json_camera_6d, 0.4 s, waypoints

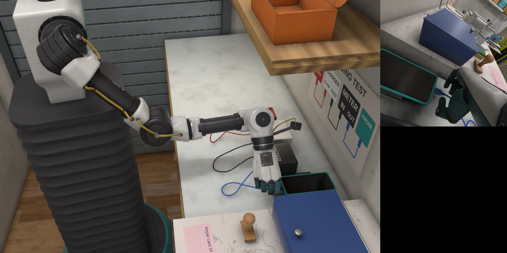R 252 192 1121, 17 76 63, 1 64 -77, 12, tips 17 28 106, 18 67 107, 6 44 74, -10 41 64, -22 40 57. Base. Camera 907, -4 -77 -63
{"arm": {"position": [0.252, 0.192, 1.121], "rotation": [0.986, -0.134, -0.098, 0.010, 0.637, -0.771], "gripper": 0.012, "thumb": [0.017, 0.028, 0.106], "index": [0.018, 0.067, 0.107], "middle": [0.006, 0.044, 0.074], "ring": [-0.010, 0.041, 0.064], "little": [-0.022, 0.040, 0.057]}, "base": [0.000, 0.000, 0.000]}

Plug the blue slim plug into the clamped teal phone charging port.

{"arm": {"position": [0.243, 0.178, 1.109], "rotation": [0.986, -0.147, -0.082, 0.030, 0.635, -0.772], "gripper": 0.016, "thumb": [0.017, 0.025, 0.106], "index": [0.017, 0.068, 0.107], "middle": [0.007, 0.044, 0.074], "ring": [-0.010, 0.040, 0.066], "little": [-0.021, 0.040, 0.059]}, "base": [0.000, 0.000, 0.000]}
